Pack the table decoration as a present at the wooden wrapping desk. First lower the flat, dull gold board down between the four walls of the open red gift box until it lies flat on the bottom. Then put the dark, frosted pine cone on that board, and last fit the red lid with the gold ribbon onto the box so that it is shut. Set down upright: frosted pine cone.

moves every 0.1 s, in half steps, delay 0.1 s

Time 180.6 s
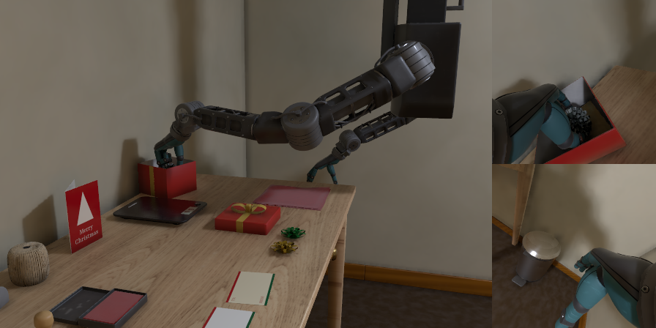C514 R586653753501600500405501530096t515488623i521606624m504606625r487607622e690563751 L444603622500600500583500444029t516480624i515416626m506455563r490457556e541557563

hold
hold
hold
L496500504
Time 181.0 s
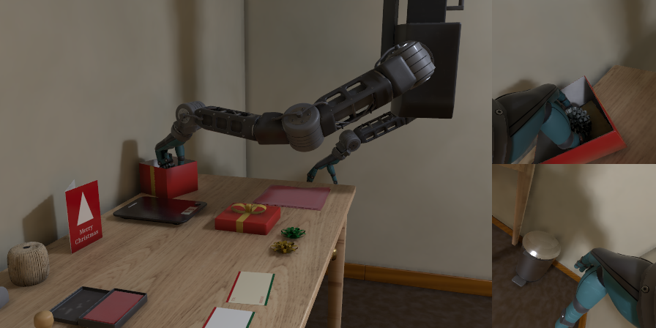C514 R586653753501600500405501530096t515488623i521606624m504606625r487607622e690563751 L445603622500600500583500444029t516480624i515416626m506455563r490457556e541557562

L492500508
L491500513
L491502511
L494506506
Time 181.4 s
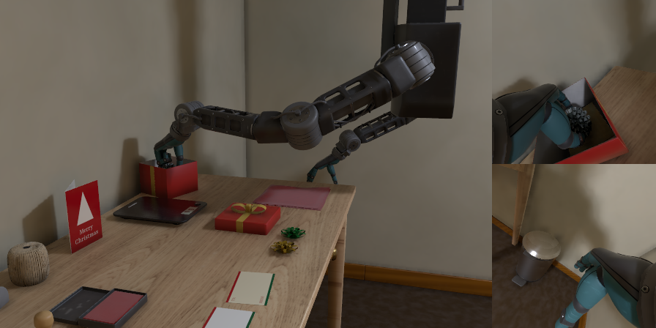C514 R586653753501600500405501530096t515488623i521606624m504606625r487607622e690563751 L443603623500600500583500444029t516480624i515416626m506455563r490457556e541557564

L498508502
hold
L500504498
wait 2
Lt500494499i500506500
Lt499500500i500500501
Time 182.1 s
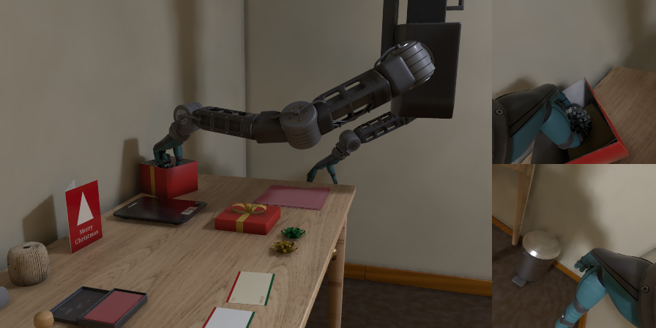C514 R586653753501600500405501530096t515488623i521606624m504606625r487607622e690563751 L443604624500600501583500444029t516480624i515416626m506455563r490457556e540557566

Lt500502500i500498500
Lt500504500i500496500
Lt500514500i500492499m500500502r500501502
Lt500514500m500500505r500501505
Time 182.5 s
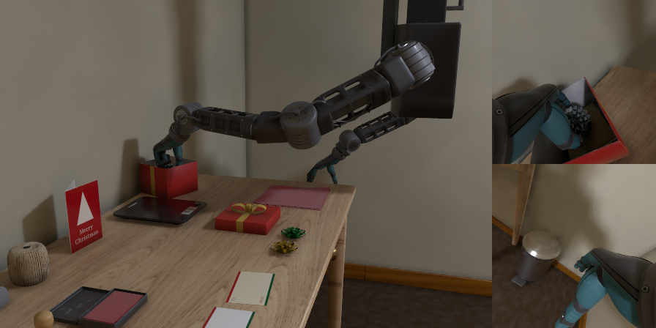C514 R586653753501600500405501530096t515488623i521606624m504606625r487607622e690563751 L443604624500600500583500444034t516483624i515413626m506455563r490457556e540557566

Lt499510500i500499500m500501506r500501505
Li500504500m500501511r500501506
Lm500500509r500501505
Lm500499509r500501504
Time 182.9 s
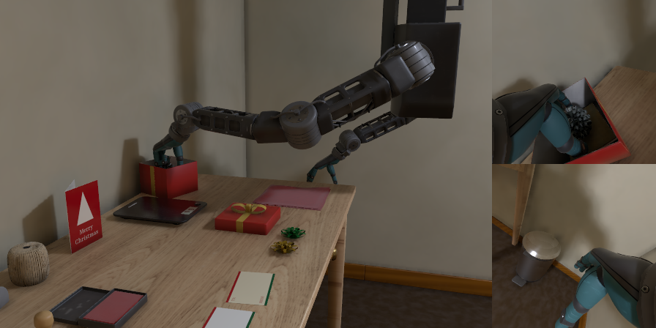C514 R586653753501600500405501530096t515488623i521606624m504606625r487607622e690563751 L442604624500600500583500444046t515495624i515411625m506457571r490459563e540557565

Lm500499507
hold
L502498500
L498482502m499500503
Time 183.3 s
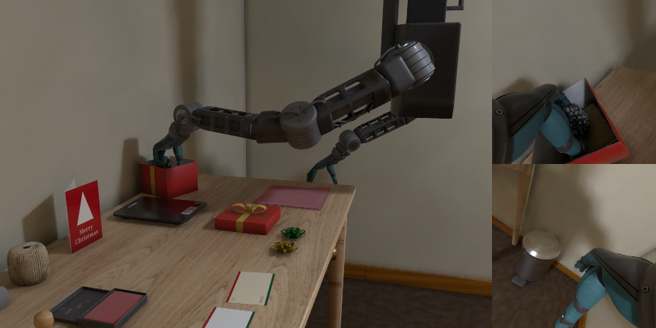C514 R586653753501600500405501530096t515488623i521606624m504606625r487607622e690563751 L442604624500600500583500444046t515495624i515412625m506456578r490460566e540557565

L496456504
L496424504m500501496
L506408492500504500500m500501494
L520406473500512500500e495474456
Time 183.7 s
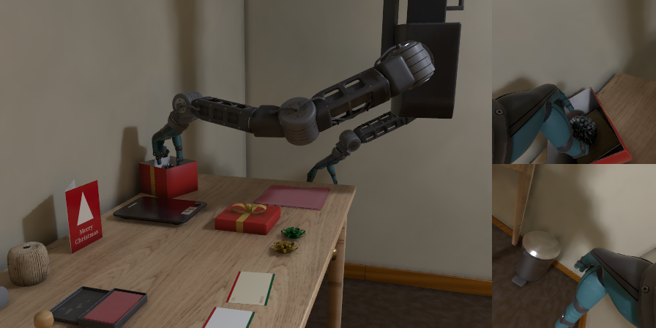C514 R586653753501600500405501530096t515488623i521606624m504606625r487607622e690563751 L442593624500600500583500444046t515495624i515412625m506456578r490460566e539554565

L545428445498524500500e511486423
L569462416500540500500
L586494397500550498500
L592504388500554498500
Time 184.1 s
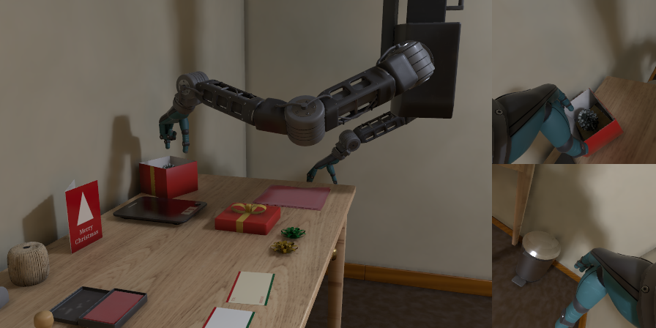C514 R586653753501600500405501530096t515488623i521606624m504606625r487607622e690563751 L452581612499600500570500429046t515495624i515412625m506457575r490460566e541551551

L592504390500556498500
L592504390500558500500
L592504388500558498500
L594504388500558498500
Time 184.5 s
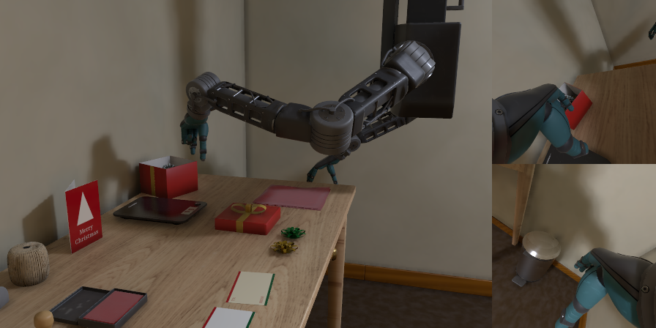C514 R586653753501600500405501530096t515488623i521606624m504606625r487607622e690563751 L471581591499600500538500408046t515495624i515412625m506457575r490460566e553552530

L592504388500558498500
L592506390500558498500
L592506388500556498500e562446432
L592506388500554498500
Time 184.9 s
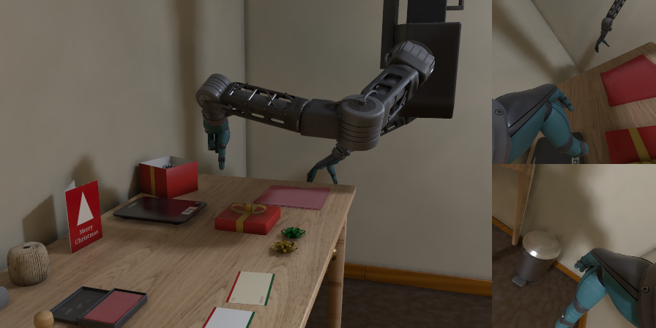C514 R586653753501600500405501530096t515488623i521606624m504606625r487607622e690563751 L490582569499600500499500400046t515495624i515412625m506457575r490460566e566547514

L580524401500548498500
L562556426500536498500
L539574456500522498500
L519568479500510498500
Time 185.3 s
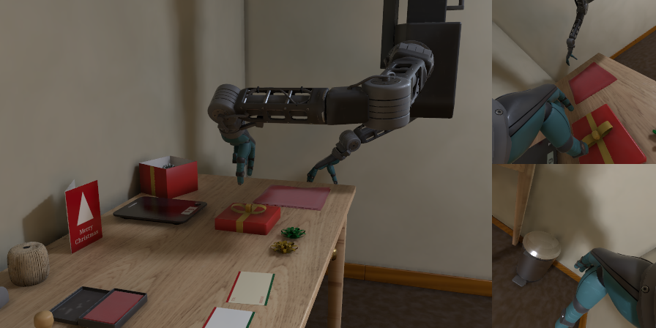C514 R586653752501600500405501530096t515488623i521606624m504606625r487607622e690563751 L504589551500600500470500405046t515495624i515412625m506457575r490460566e577535504

L506544494
L500520500
hold
L500500500
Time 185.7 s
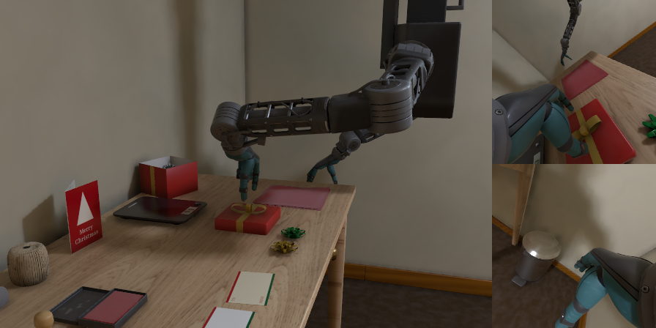C514 R586653753501600500405501530096t515488623i521606624m504606625r487607622e690563751 L506596550500600500468500405046t515495624i515412625m506457575r490460566e578537504

hold
L500502500t500495500i500506500
L498512500t500489500i500512500
L496522500t500489500i500512500
L498530502t500490500i500512500
L498532502500502502500t500491500i500507500
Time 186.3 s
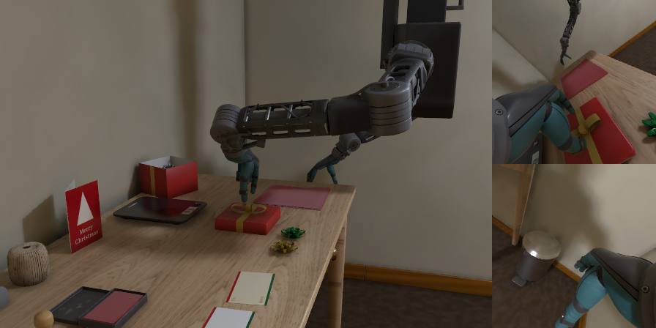C514 R586653752501600500405501530096t515488623i521606624m504606625r487607622e690563751 L505599550500600500468500405032t515486624i515422625m506457575r490460566e578538505

L500532500t500491500i500505500
L500530500t501500500i500501500
L500528500t501498499i501507499m500499499
L500524500t500497500i500503500m500499500
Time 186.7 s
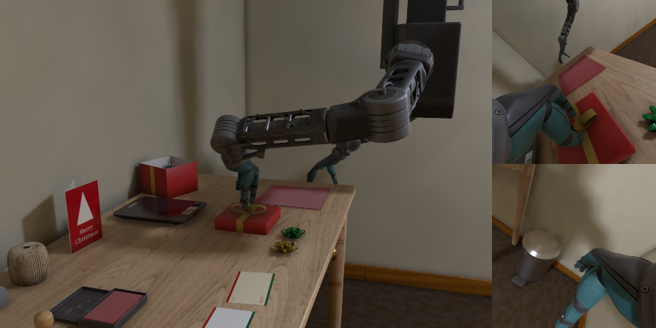C514 R586653753501600500405501530096t515488623i521606624m504606625r487607622e690563751 L505605550500600500467500406020t515477625i515428625m506457575r490460566e578542506

L500514500t500495499i500504499m500500499
Lt500491499i500506499m500500497r500500498
Lt500499500i500501500m501500500r500500501
Lt500496499i500505499m501500500r500500499
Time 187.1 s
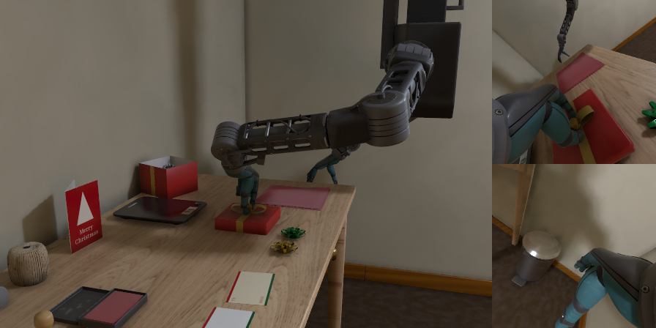C514 R586653753501600500405501530096t515488623i521606624m504606625r487607622e690563751 L505608550499600500467500406014t515474624i516433625m506457573r490460565e578543506

Lt499503501i499497501m500500502r500500501
Lt500498501i500502501
Lt500498501i500501501r500500501
Lt500495500i500504500
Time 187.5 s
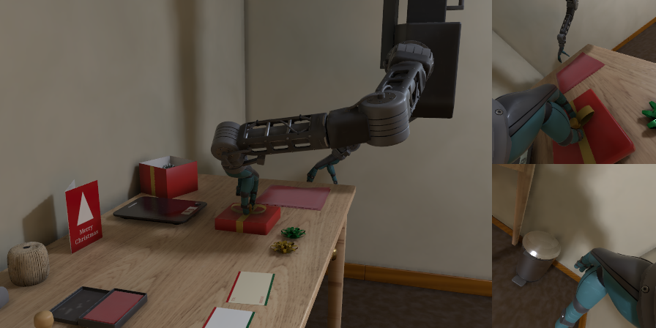C514 R586653753501600500405501530096t515488623i521606624m504606625r487607622e690563751 L505608550499600500467500406011t515472624i515434626m506457574r490460566e577543506

Lt500495500i500506500
Lt500495500i500505500
Lt500496500i500505500
Lt500499499i500503499
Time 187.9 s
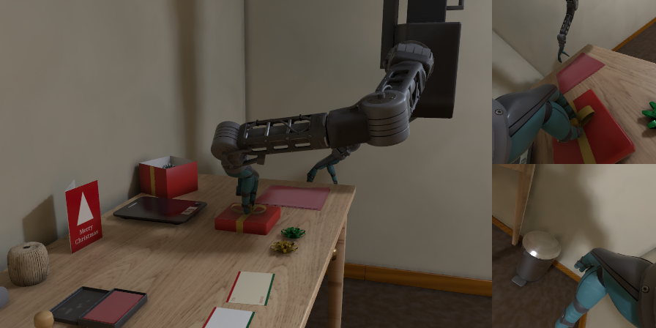C514 R586653753501600500405501530096t515488623i521606624m504606625r487607622e690563751 L505608550499600500467500406004t515467625i515439626m506457574r490460566e577543506

Lt500495498i501507498m500500499r500500499
Lt501491497i502511496m500500497r500500497
Li502509497
Lt501490497m500500497r500500497
Lm500500497r500500497
Lm500500497
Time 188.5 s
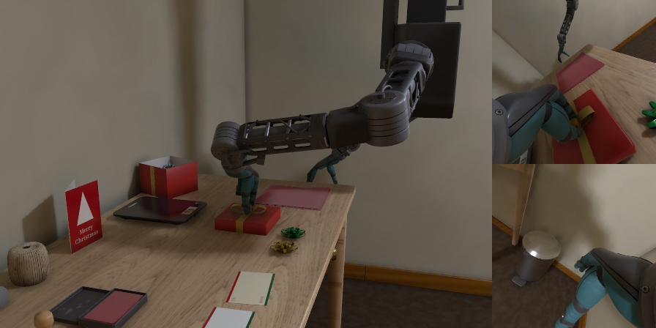C514 R586653753501600500405501530096t515488623i521606624m504606625r487607622e690563751 L505608550499600500467500406003t515467624i516441625m506457571r490460563e577543506

Li501509497m500500497r500500497
hold
L500498500m500500497r500499497
L500486500
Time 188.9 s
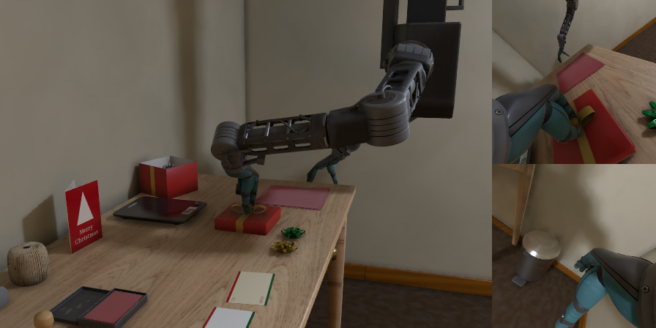C514 R586653753501600500405501530096t515488623i521606624m504606625r487607622e690563751 L505608550499600500467500406003t515467624i516441625m506456567r490460559e577543506

L500470500
L498446500m500499497r500499498
L498426500
L498406500e499452488
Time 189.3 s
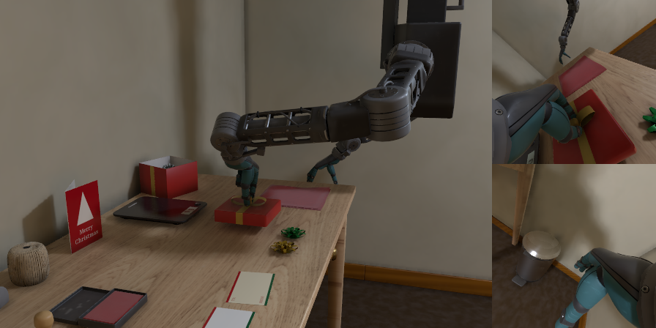C514 R587653753501600500405501530096t515488623i521606624m504606625r487607622e690563751 L505601550499600500467499406004t515467624i516440625m506456564r490458557e578541505

L494398504500496498500r500499499
L477402521502488498500
L458418543502478498500
L438450564502468500500
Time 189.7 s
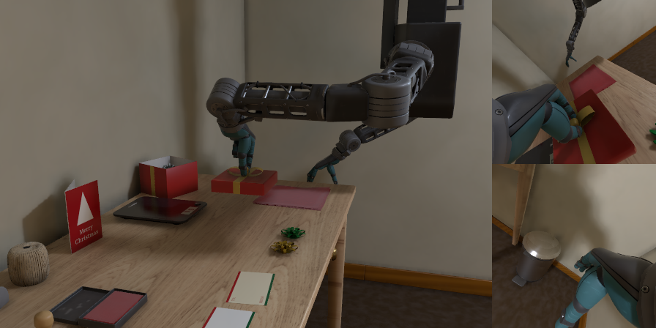C514 R586653752501600500405501530096t515488623i521606624m504606625r487607622e690563751 L502581553500600500472500404004t515467624i516440625m506455563r490457556e577534504

L425478579500462500500
L417498585500458500500
L415502585500456500500
L415504583500454500500
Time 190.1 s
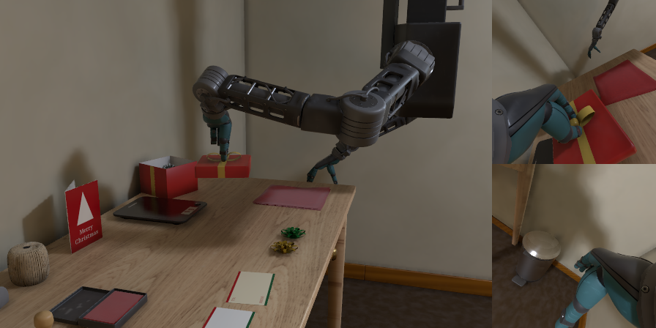C514 R586653753501600500405501530096t515488623i521606624m504606625r487607622e690563751 L487577568500600500499500400004t515467624i516440625m506455563r490457555e566544513

L415504583500454502500
L415504583500454502500
L415504583500454502500
L415504585500454502500
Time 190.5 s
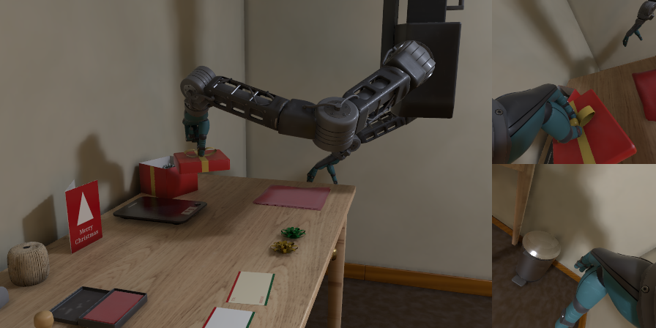C514 R586653753501600500405501530096t515488623i521606624m504606625r487607622e690563751 L470577585501600500530500405004t515467624i516440625m506455563r490457555e555550527

L415506585500454502500
L415506583500454502500
L417506581498454500500
L422504575498460502500
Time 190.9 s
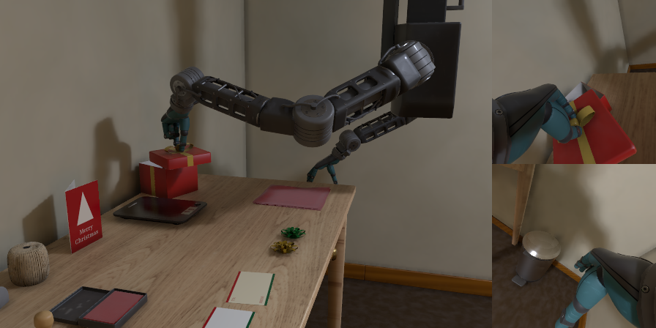C514 R586653753501600500405501530096t515488623i521606624m504606625r487607622e690563751 L452578601501600501559500419004t515467624i516440625m506455563r490457555e544550543

L432504566500466502500
L449506549500474502500
L466506532500482502500
L483504513498490502500
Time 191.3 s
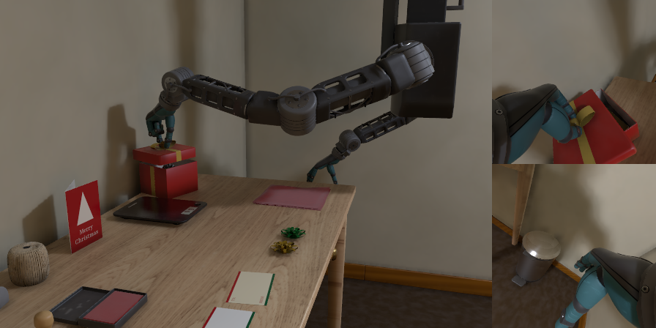C514 R586653753501600500405501530096t515488623i521606624m504606625r487607622e690563751 L440578614501600501575500434004t515467624i516440625m506455563r490457555e537546559

hold
L498502498
hold
hold
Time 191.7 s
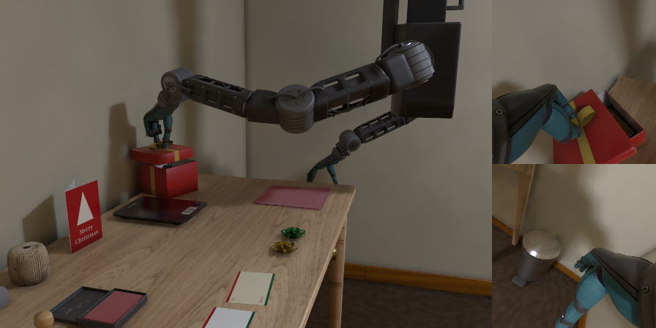C514 R586653753501600500405501530096t515488623i521606624m504606625r487607622e690563751 L438579614500600500577500436004t515467624i516440625m506455563r490457555e536545562

L509500510500500506500
L519498521501500512500e510518471
L530498534499498518500
L534500540497498522500
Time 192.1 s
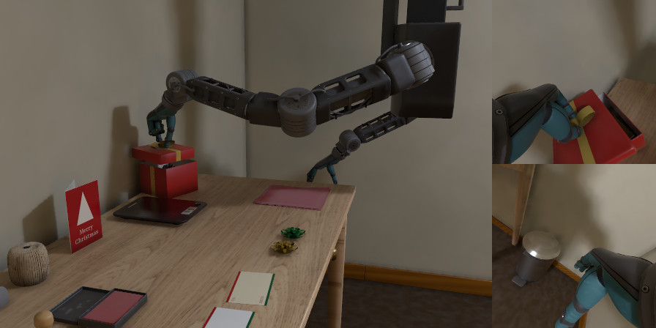C514 R586653753501600500405501530096t515488623i521606624m504606625r487607622e690563751 L441579617494600500577504436004t515467624i516440625m506455563r490457555e537547560

L532506540499500520500
L524514531501500516500
L511520517
L498524506
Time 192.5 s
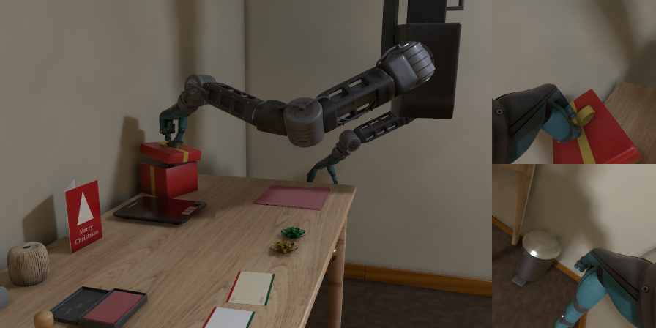C514 R587653753501600500405501530096t515488623i521606624m504606625r487607622e690563751 L446580624481598499576514436004t515467624i516440625m506455563r490457555e541553554

L490516501
L486508499
L486502499
L486504499500500496500
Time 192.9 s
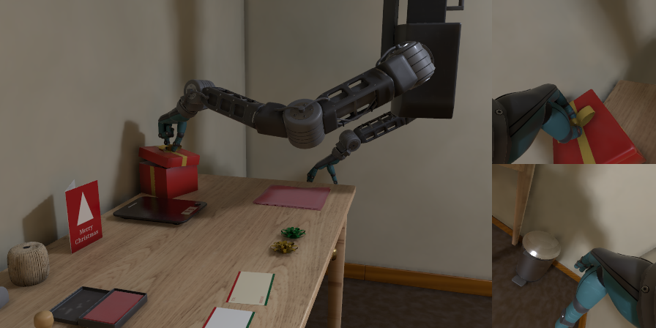C514 R586653753501600500405501530096t515488623i521606624m504606625r487607622e690563751 L444583625481598499576514436004t515467624i516440625m506455563r490457555e541554555

L488506499500500492500
L488510499501500488500
L490512499501500486500
L490514499501500484500
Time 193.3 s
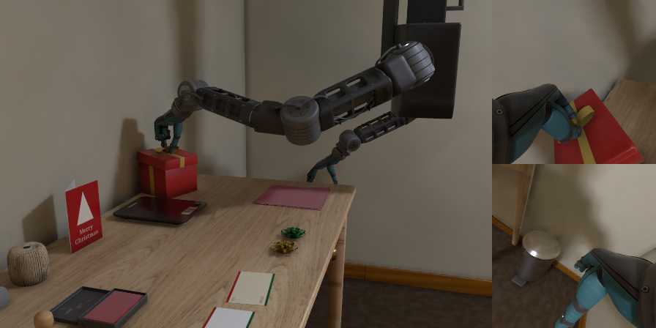C514 R586653753501600500405501530096t515488623i521606624m504606625r487607622e690563751 L442585624488599499577509436004t515467624i516440625m506455563r490457555e539552559

L490512501501500484500
L492512500501500486500
L494506500500500492500
L498504498500500496500
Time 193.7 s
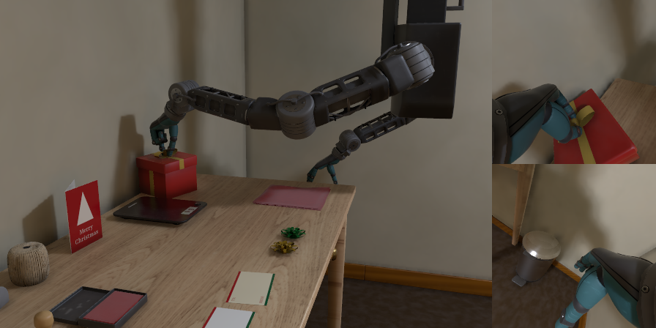C514 R586653753501600500405501530096t515488623i521606624m504606625r487607622e690563751 L440587624498600500577502436004t515467624i516440625m506455563r490457555e537550565

L500500500
hold
hold
L500508500
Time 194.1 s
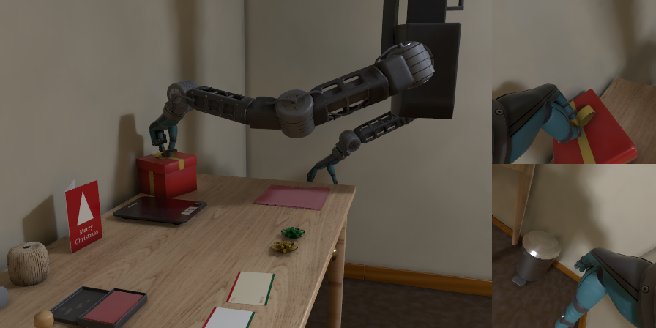C514 R586653753501600500405501530096t515488623i521606624m504606625r487607622e690563751 L440588624499600500577501436004t515467624i516440625m506455563r490457555e537549566

L502516500
L502522500
L502518500
L500512500t502491498
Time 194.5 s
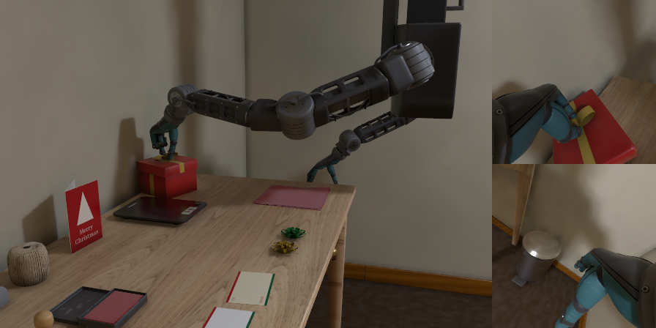C514 R586653753501600500405501530096t515488623i521606624m504606625r487607622e690563751 L441591624499600500577501436004t515467624i516440625m506455563r490457555e537550566

L500506500
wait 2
Lt501495499i500504499
Lt500501500i500501500
Lt500502500i500498500
Lt500504500i500496500
Lt500511500i500489500m500500502r500501503
Lt499516500i499486500m500503504r500501505
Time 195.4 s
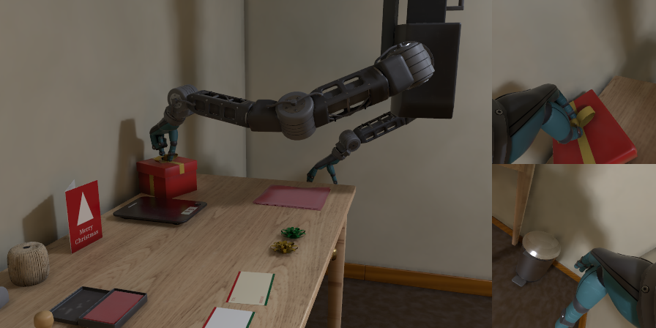C514 R586653753501600500405501530096t515488623i521606624m504606625r487607622e690563751 L440591624499600500577501436006t516468624i516439625m506455563r490457555e537550566

Lt499517500i499487500m500501507r500501505
Lt499514500i499490500m500500506r500501506
Lt500510500i500498500m500499506r500501505
Li500502500m500500505r500501505
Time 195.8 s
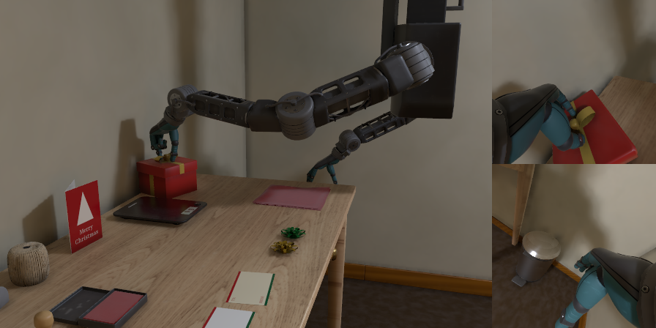C514 R586653753501600500405501530096t515488623i521606624m504606625r487607622e690563751 L440591624499600500577501436027t515483624i515424625m506457569r490459561e537550566

Lt500496501
Lt501489500i501506499m500500499r500500499
Lt501485499i501508499m500500497r500500497
hold
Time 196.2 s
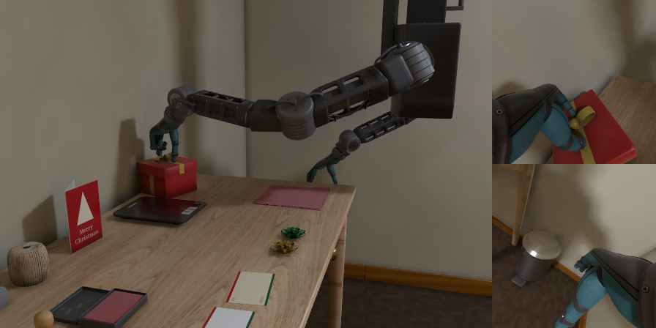C514 R586653753501600500405501530096t515488623i521606624m504606625r487607622e690563751 L440591624499600500577501436027t515484624i515426625m506457574r490460566e537550566

L500496500t499502500i499497500m500500502r500500502
L500480500t499507501i499494501m500500502
L502458500m500500502
L504444498t500503500m500500501r500500501
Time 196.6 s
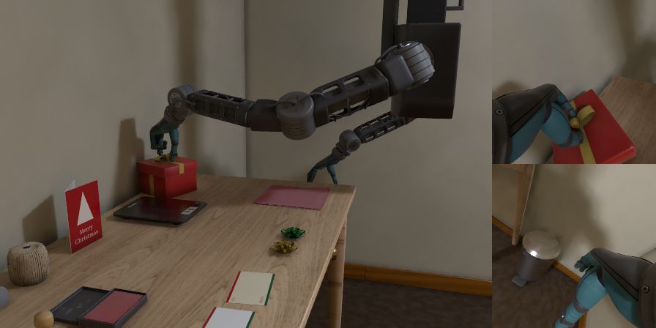C514 R587653753501600500405501530096t515488623i521606624m504606625r487607622e690563751 L441590624499600500577501436021t515478624i515428625m506457573r490460565e537550566

L516436495
L537432488t500499500
L557432483500500498500e510494439
L567434480
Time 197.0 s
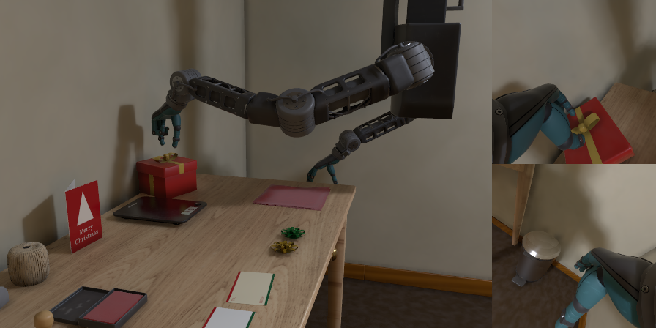C514 R586653753501600500405501530096t515488623i521606624m504606625r487607622e690563751 L444577623499600500577501436025t515481624i515425626m506457574r490460566e537548561

L561442482
L547456485
L530474492
hold
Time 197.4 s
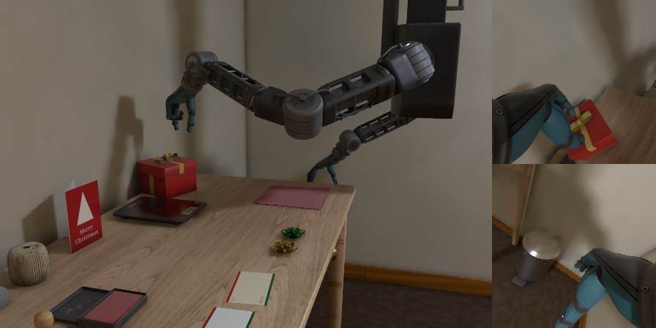C514 R586653753501600500405501530096t515488623i521606624m504606625r487607622e690563751 L456566620499600500577501437024t515481624i515425626m506457574r490460566e540547550

L502496500
hold
hold
hold
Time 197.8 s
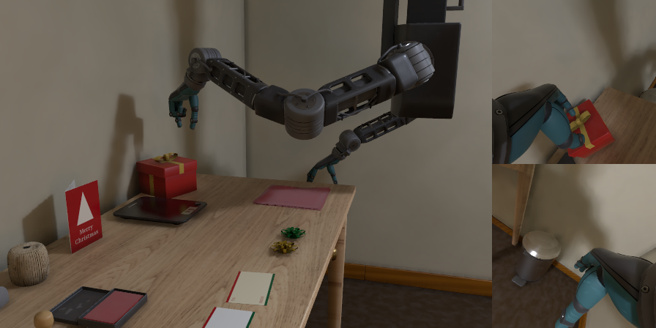C514 R586653753501600500405501530096t515488623i521606624m504606625r487607622e690563751 L457564620500600500577501436024t515481624i515425626m506457574r490460566e540547549

hold
hold
hold
hold
